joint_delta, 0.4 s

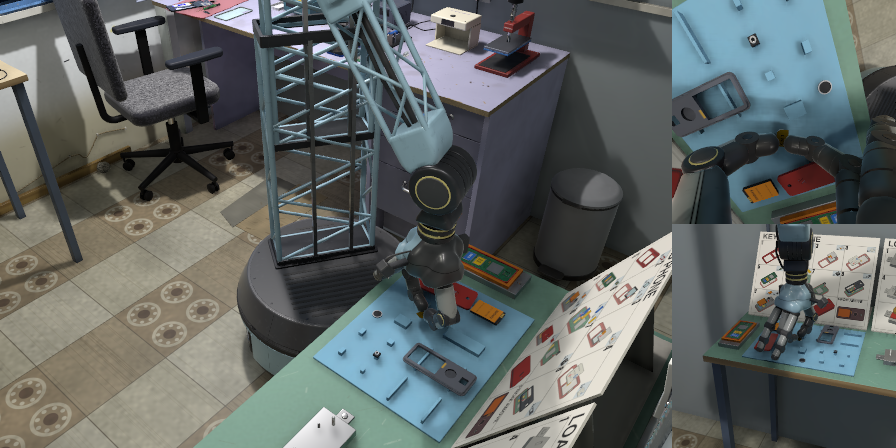R joints 23 79 30 88 113 -33 37, 744 -14 31, 0 -1 -100, -99 -16 0, 5, tips 0 -18 158, 30 116 164, 0 10 160, -30 116 164. Torso joints 789. Camera 1421 -355 798, -77 20 -61, 26 97 0

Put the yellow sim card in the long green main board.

R438444475576455499566496t500501500i500503497m500499499r500500500
